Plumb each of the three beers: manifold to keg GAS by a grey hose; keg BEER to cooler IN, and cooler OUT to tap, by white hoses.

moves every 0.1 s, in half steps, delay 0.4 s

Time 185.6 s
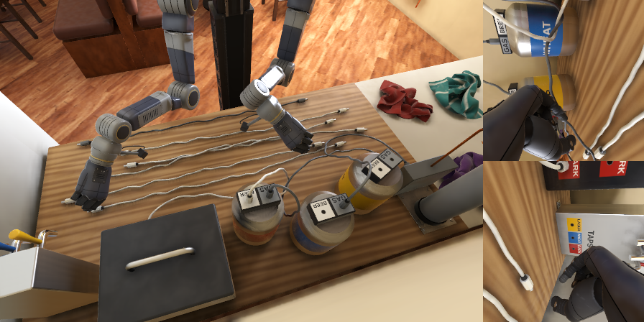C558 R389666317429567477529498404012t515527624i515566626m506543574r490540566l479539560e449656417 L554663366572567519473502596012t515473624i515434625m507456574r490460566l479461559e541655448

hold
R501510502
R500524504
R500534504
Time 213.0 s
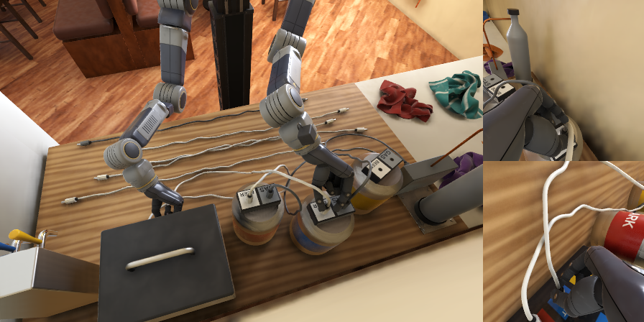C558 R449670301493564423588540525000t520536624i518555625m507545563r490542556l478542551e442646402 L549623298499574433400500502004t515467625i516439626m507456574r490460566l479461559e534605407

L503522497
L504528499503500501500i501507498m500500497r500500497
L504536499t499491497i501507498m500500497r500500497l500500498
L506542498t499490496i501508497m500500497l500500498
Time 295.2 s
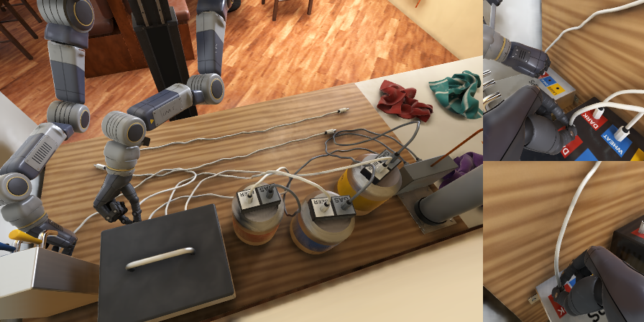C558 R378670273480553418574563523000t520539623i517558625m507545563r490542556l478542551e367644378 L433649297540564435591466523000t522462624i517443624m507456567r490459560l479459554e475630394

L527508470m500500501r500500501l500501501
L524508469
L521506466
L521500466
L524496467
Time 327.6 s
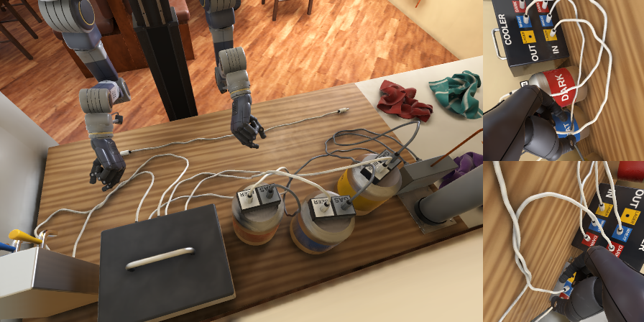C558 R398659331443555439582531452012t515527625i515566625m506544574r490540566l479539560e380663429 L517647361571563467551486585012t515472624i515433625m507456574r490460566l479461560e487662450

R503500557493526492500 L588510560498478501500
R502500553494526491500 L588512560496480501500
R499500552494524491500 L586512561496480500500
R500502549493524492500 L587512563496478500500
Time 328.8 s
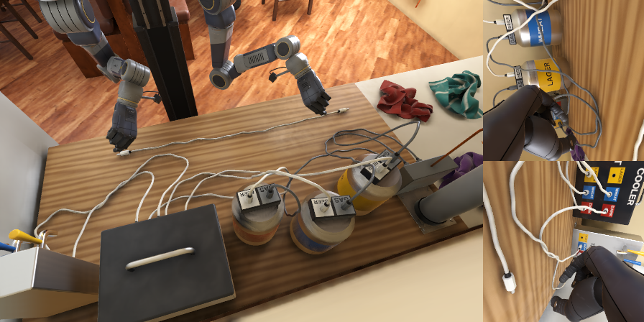C558 R398661366428562470543507410012t515527625i515566625m506544574r490540566l479539560e374656456 L579656404577564499504496600012t515472624i515433625m507456574r490460566l479461560e485663452

R498514507496514495500 L560524543494474502500
R498518505496510495500 L540530530496478500500
R497522503499506496500 L522534517497484499500
R496520501499504498500 L507530508498490501500
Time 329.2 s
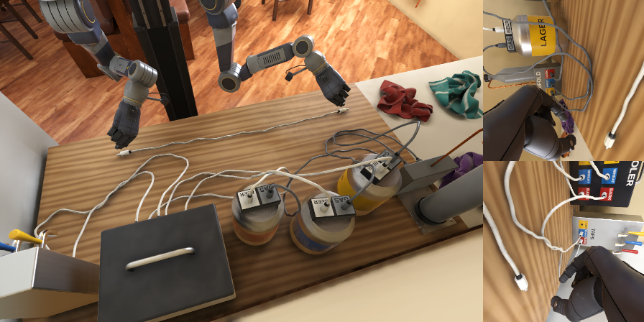C558 R398663370428565477531501405012t515527625i515566625m506544574r490540566l479539560e374656456 L595659416575566510487499599012t515472624i515433625m507456574r490460566l479461560e491662448

R498512501 L501520502
L498510501
R499502503
hold
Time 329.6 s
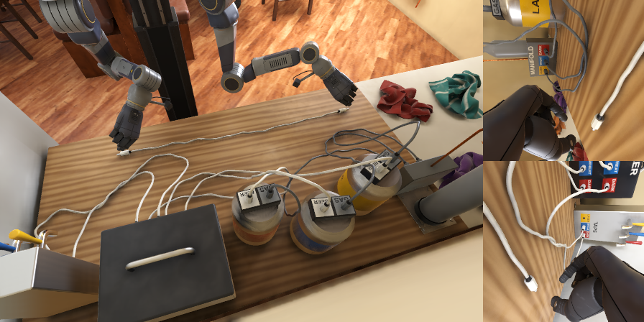C558 R398668370428567481524498403012t515527625i515566625m506544574r490540566l479539560e375655457 L604667422571567520472502596012t515472624i515433625m507456574r490460566l479461560e493662447

hold
hold
hold
R496500500 L496498500
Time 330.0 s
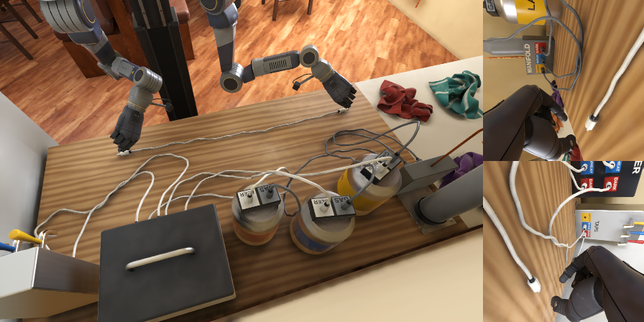C558 R398669371428567481524498403012t515527625i515566625m506544574r490540566l479539560e375655458 L604669422571567520472502596012t515472624i515433625m507456574r490460566l479461560e492662448

L495498498
hold
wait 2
R496514501500498500500 L501510502
R494528502502496499500 L503526503499500498500
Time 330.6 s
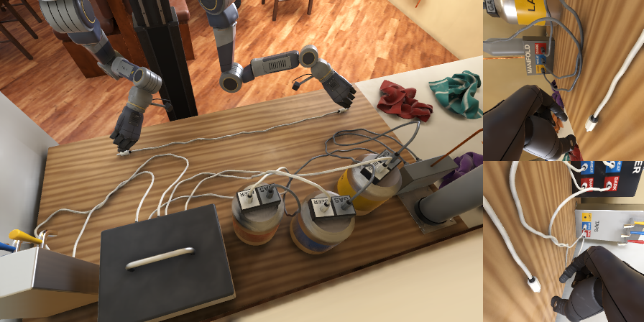C558 R398669370428567481524498403012t515527625i515566625m506544574r490540566l479539560e375655458 L603669422571567520472502596012t515472624i515433625m507456574r490460566l479461560e492662448

R495536504 L503534503
R495538504500498500500 L503536503
R496534501 L501532502
R498528501499498498500t500505500i500496500 L499526503t500496500i500503500
R498520501i500495500 L498520501t500495500i500504500
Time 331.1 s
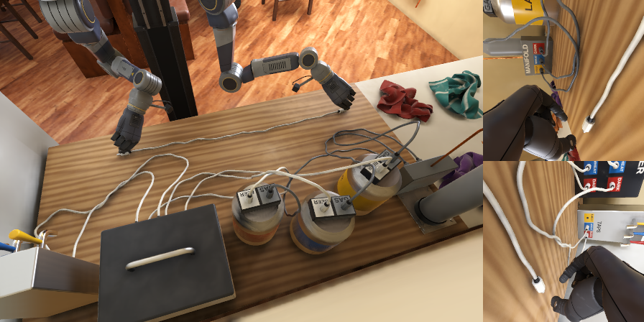C558 R397673370429567480526499403012t515527625i515566625m506544574r490540566l479539560e374653461 L604673422572567520472502596012t515472624i515433625m507456574r490460566l479461560e491662449

R498512501t500505500i500495500 L498512501t500495500
R498506501t500505500i500494500 Lt500495500i500504500
Rt501501500i500499500 Lt500495500i500504500
Rt502512496i502488496m500500499r500500499l500500499 Lt501499500i499500500
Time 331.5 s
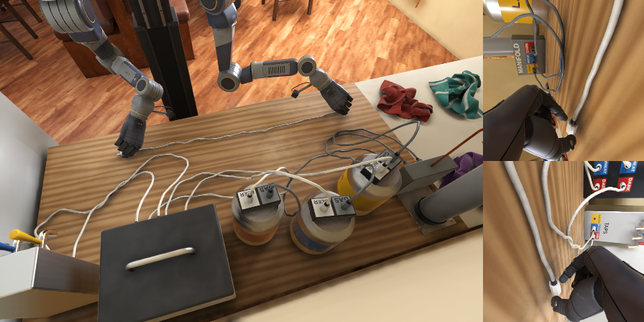C558 R397680371429567479527499404009t515530625i515564626m506544574r490540566l479539560e373652463 L604680422572567520472502596010t515470624i515435625m507456574r490460566l479461560e489662449

Rt503522491i504477490m500500497r500500497l501500497 Lt502489496i502511496m500501499r500500499l500500499
Rt504530487i506470485 Lt504477491i504522491m500500497r500500497l500500497
Rm500500497r500500497l501501497 Lt504477491l501500497
Ri506470485m500500497r500500497l501500497 L498500501t502487496i502513496m500500497r500500497l501499497
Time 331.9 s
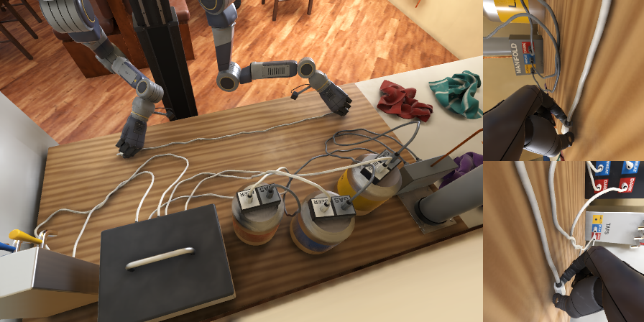C558 R397681371429567479527498404005t514532625i515561626m506544574r490540566l479539560e373652463 L604681422572567520472502596005t514467625i515438626m507456574r490460566l479461560e489662450

R499500503m500500497l500500498 L498496501t503483494i503517494m500500497r500500497l501499497
R501492504m500500497r500500497l500500498 L493482498t502486495i502514495m500500497
R506478504 L486462497500502500500t502488496i502513496m500500497r500500497l500500498
R510460503501494504500t504522491i504477490m500500497r500501497l500501498 L472444489502514499500m500500497l500500498
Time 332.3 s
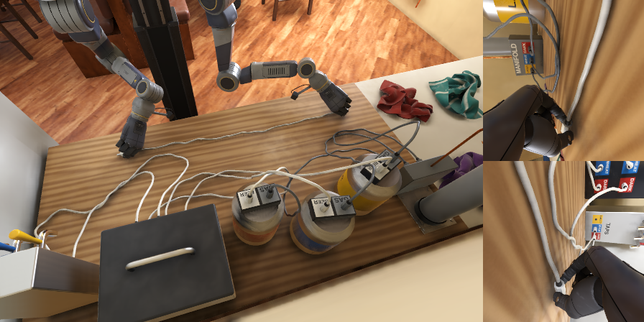C558 R397681370429567479527498404002t514535624i516560625m506544571r490540563l479539557e373652463 L604681422572567520472502596002t514465624i515439625m507456572r490460563l479461557e489662450

R512452497502488506500t502514496i502485495m500500497r500501497l500501498 L457434483503524497500m500500497r500499497l500500498
R513452480505484507500t503513496i502486495m500500497l500501498 L437438471503530497500t502486495i502514495m500500497l500499498
R516458459506478510500m500500497r500501498l500501498 L421450458501532497500t503482494i503517494m500500497r500499498
R515474440506476510500i502486495m500501498 L415460447501532497500t503480492i503520492m500499498r500499499l500499499
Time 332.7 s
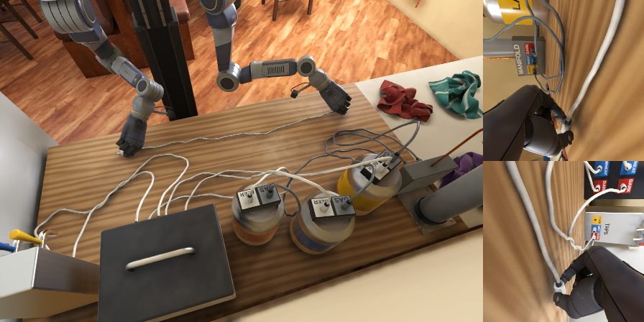C558 R398679371429567479527498404002t514534624i516560625m506544568r490540560l479539554e373652463 L603677422572567519473502596003t514465624i515439625m507456568r490460560l479460554e489662450

R511490429506476510500t503516495i502484494r500502499l500501499 L412468445504528499500t504477491i504522491r500499499l500499499
R509496424506474510500t502519494i502481493 L412474445504526499500t504474489i505525489r500499499
R507498424506474510500t503522492i503478491 L411476443501524497500t504476490i505524490m500500499r499499499
R506498427506474509500t503525490i504476489 L412476445501524497500t504475489i505525489r499499499
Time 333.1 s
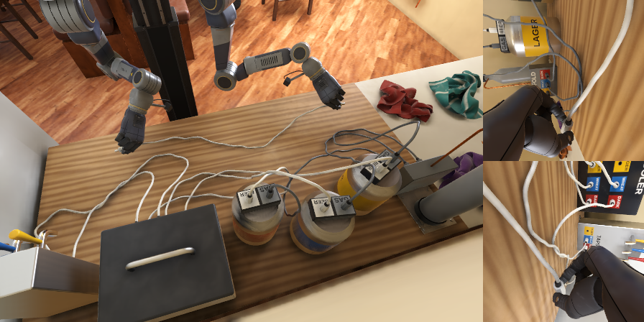C558 R401669366428564472539504408003t515534624i517560626m507544564r490541557l478541552e374656455 L590664414576565505493500600003t514465624i515439625m507456564r490459557l478459552e486663452

R505496429506474509500t504527488i505473487 L412478445502524499500t503482493i503518493
R502492433506474509500t505530487i506471486 L411478443502522499500t502488496i502512496r500499499
R500490435506474509500 L411480443502522499500
R500490440506474509500 L411480443502522499500
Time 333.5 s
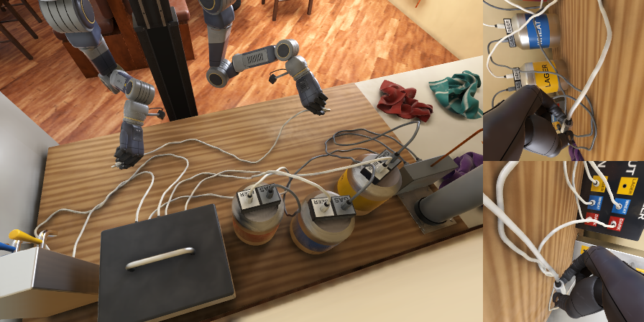C558 R404667349429559462555512417003t515534624i515560625m507545563r490543556l478542551e377661442 L571658401577563490514498599002t514465624i515439625m507455563r490458556l478458551e479663457

R500488444506472509500t506530486 L412480445504522499500
R498486447506472509500 L412480445504522499500
R497486449505474507500 L411480443502522499500
R496486452505474507500 L413482442502522499500
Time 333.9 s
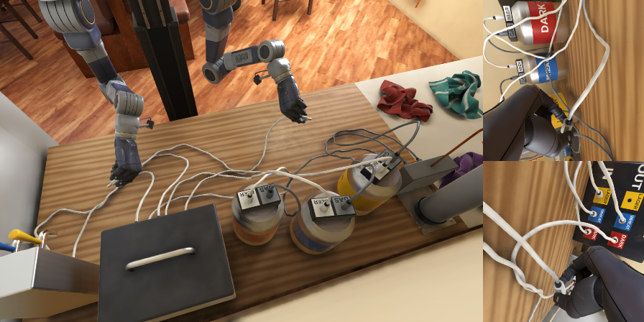C558 R405666333434557451569521430003t514534624i516559625m507545563r490543556l478542551e379662430 L551653387575563478531496595003t514465624i515439625m507455562r490457555l478458551e476662461

R497486454505474507500 L413482442501522497500t503486495i503514495
R496486457505474507500 L413482442501522497500t503488496i502513496
R497484460505472507500 L412480440504522499500
R496486463505472507500e482488453 L412480440504522499500t503486496i502514495
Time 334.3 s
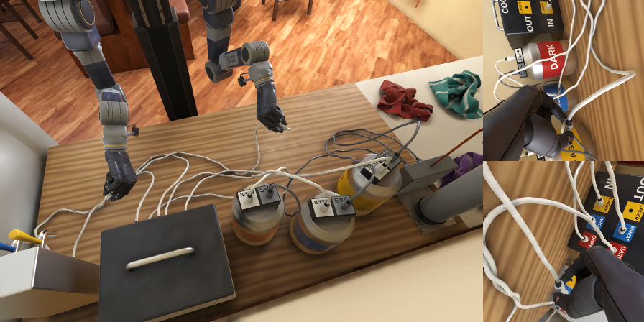C558 R405663320441555441580528447003t515534624i516559625m507545563r490543556l478542551e379662419 L532649374571563468546493588003t514465624i515439625m507455562r490457555l478458551e479662461

R496488463505474507500t503526489i505474488 L413482442502522499500i502514495
R496490467505474507500t502518494i503481493m500500499 L413482442502524499500t503483494i502517493
R496490469505472507500t501513496i502486495 L413480442504524499500t504479492i503519492
R495490472505472507500 L415480441504522499500t504476491i504522491
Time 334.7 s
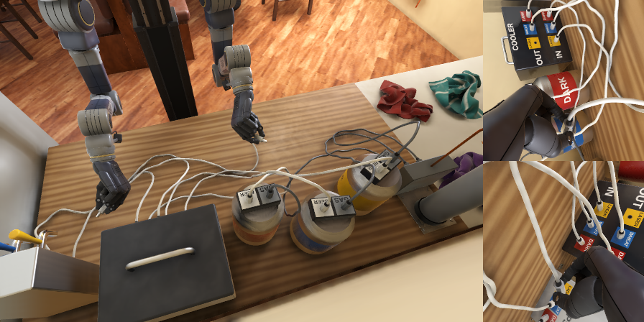C558 R405660310451554432587535465003t515534624i516559625m507545563r490543556l478542551e378661409 L512645360566562458560490579003t514466624i516439625m507455562r490457555l478458551e485663453

R496492474505474507500 L415482441504524499500t505474489i505524489
R498496477506474504500 L416482440504524499500t505471487i505527487
R496498480506474504500 L416482439504524499500
R495498483504474505500 L418482438504528499500
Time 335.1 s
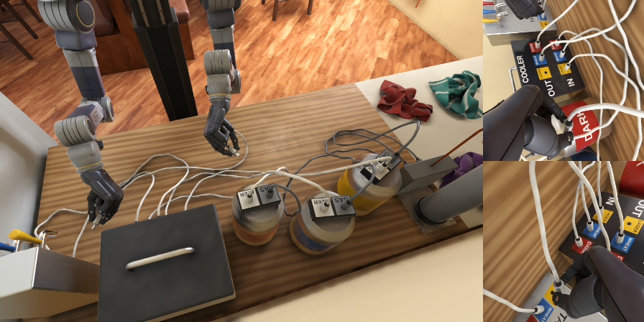C558 R405658301463555425590540485004t515534624i516560625m507545562r490543556l478542551e374657399 L493641346559562448573487567003t514466624i516440625m507455562r490457555l478458551e490660438

R498500484504476505500 L422484438504530499500
R499502486503480503500 L434490442504528499500
R499502486503484503500 L449494447504528499500
R499504486503488501500 L471502453502524499500t508472488
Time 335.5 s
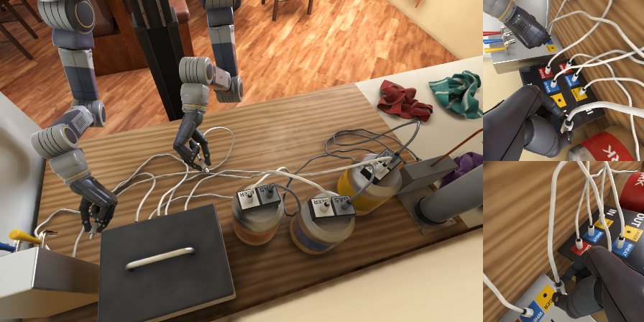C558 R405657295477557421589544505004t515533624i516560625m507545562r490543556l478542551e371654392 L473638331550564441583483553002t513465624i516440625m507455562r490457555l478458551e491654421

R500506485503492501500 L491508461500518500500
R501504487501496502500 L502510471500510500500
R503504490 L506508483
R500502496 L506504493t506475489i503524489
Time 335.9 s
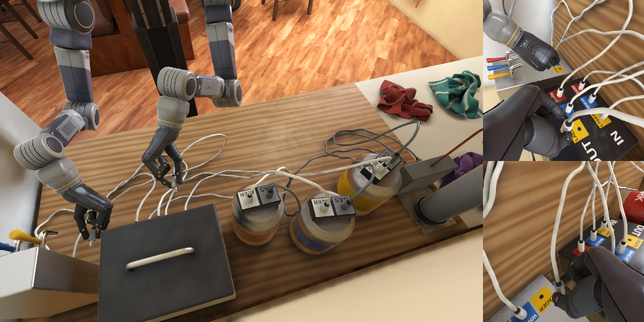C558 R405658291488559420586546521004t515533624i516560625m507545562r490543556l478542551e369650387 L458636317538565434592480533002t512464624i517440625m507455562r490457555l478458551e489645408

R500498500 Lt506483494i502516494
Lt505488496i500512496
hold
hold
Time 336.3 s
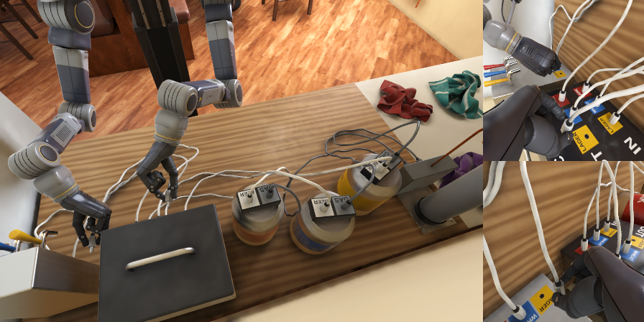C558 R405660288490559420585547525004t515533624i516560625m507545562r490543556l478542551e368649384 L456638310533566432595479525002t514465624i517440625m507455562r490457555l478458551e490642404

Li502512496
R503498503
L503500503
Lt500488496
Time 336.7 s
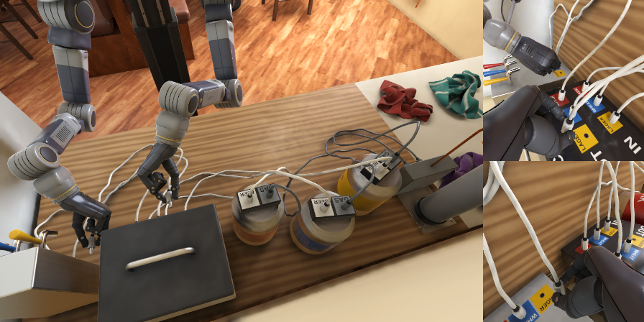C558 R405660287490559420585547525004t515533624i516560625m507545562r490543556l478542551e368649384 L457638310532565432595479525003t517465624i515439625m507455562r490457555l478458551e490642404

R501498504t500514495 L501498504
hold
hold
hold
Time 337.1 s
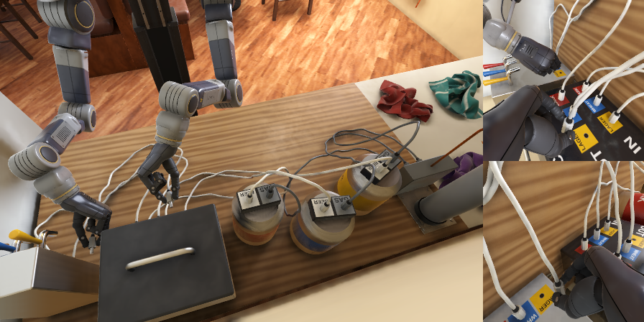C558 R405660288490559420585547525004t515533624i516560625m507545562r490543556l478542551e368649384 L457638310532565432595479525003t517465624i515439625m507455562r490457555l478458551e490642404

R496504501503500501500 L504504505504500500500
R489512500505500502500 L509512505507500502500
R483520496507500502500 L512520504510502505500
R484526491509502501500 L516528502514504503500
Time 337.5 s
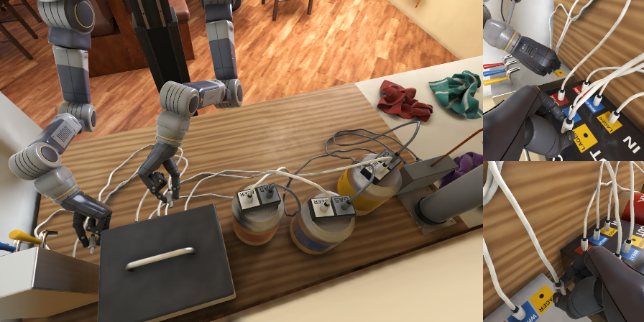C558 R405660288490559420585547525004t515533624i516560625m507545562r490543556l478542551e369649384 L457638310532565432595479525003t516465624i515439625m507455562r490457555l478458551e490643405

R484526487507502502500 L516530498512502502500
R488524485 L515528494508500503500
R495516487503500501500 L512522491
R504510488 L508516488503500501500
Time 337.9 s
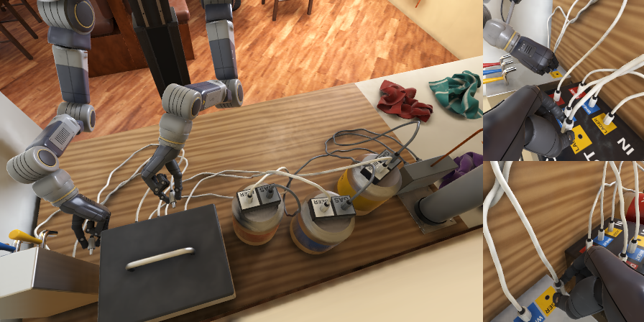C558 R403663287490562422584547526004t515533624i516560625m507545562r490543556l478542551e368648383 L458641310531569435595480523003t516465624i515439625m507455562r490457555l478458551e490642405

R506506489 L504508488t500488496i502513495
R503502492 L503502490
R503498497 L501500497
hold
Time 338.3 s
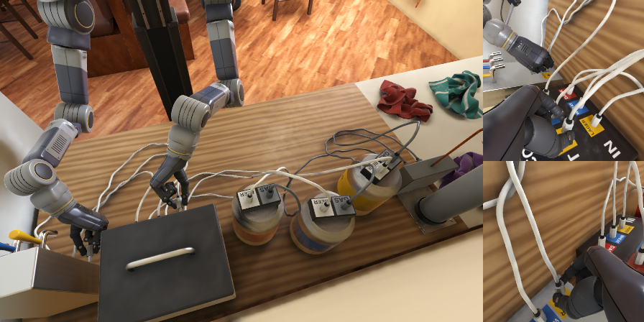C558 R400669283489565425584546528004t515533624i516560625m507545562r490543556l478542551e368646381 L461648308529574440596480521003t516465624i515439625m507455562r490457555l478458551e491642404

hold
hold
R500500500498500501500 L502498499497500499500
R499502498 L500500496496498500500
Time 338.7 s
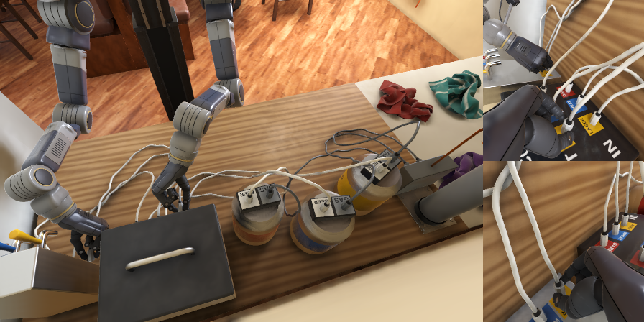C558 R401670281489565425584546528004t515533624i516560625m507545562r490543556l478542551e368645380 L462649306529575440596480521003t515466624i516439625m507455562r490457555l478458551e491641403

R501504497497500499500 L500502494
R505502496 L500502494
R505502496 L502500493
R504500494 L502500495
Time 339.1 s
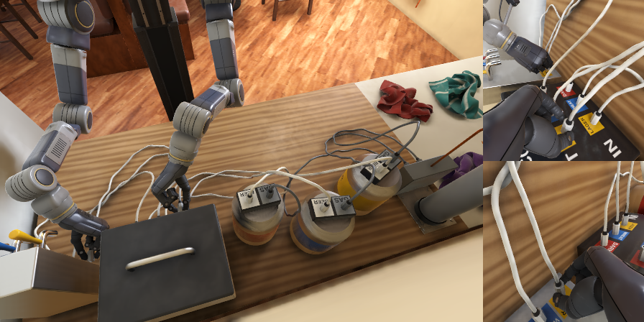C558 R401670281488565425584547527004t515533624i516560625m507545562r490543556l478542551e368645380 L462649306529574439596480521003t515466624i516439625m507455562r490457555l478458551e491641403

R503500497 L501500497
R504498499 L499500498
R502500499 L497498499
R499502498 L497498499
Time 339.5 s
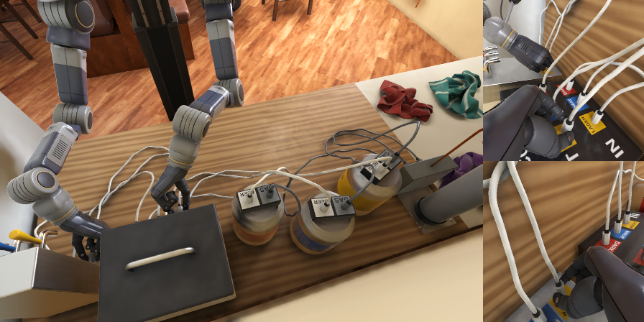C558 R401671280489564424584546527004t515533624i516560625m507545562r490543556l478542551e369645379 L462650304530573439595480522003t515466624i516439625m507455562r490457555l478458551e491641403

R503500501 L500502500
R507498502t501516495i503484494 L503504501
R507496502t500514496i502486495 L507504502
R504492500t500516495i503485494 L510500503
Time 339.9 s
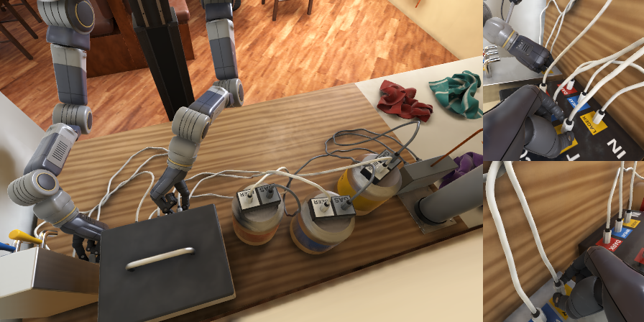C558 R402671279489564424584546527004t515533624i516560625m507545562r490543556l478542551e369645379 L461650303530573439595480522003t515466624i516439625m507455562r490457555l478458551e491640402

R502490499t500519493i503482493 L510494503500502500500t499487496
R497492499500498500500t501522492i504479492 L507490502
R495496498t501525490i504476490 L503490501
R493500498t502527489i504473488 L496492500t502487496i502512496
